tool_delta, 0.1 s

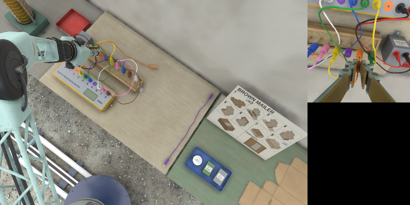R -210 1101 582, 34 82 47, -81 0 58, 11. Camera 1282, 9 96 26, 100 -9 0

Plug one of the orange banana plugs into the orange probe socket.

R500500500500500500489
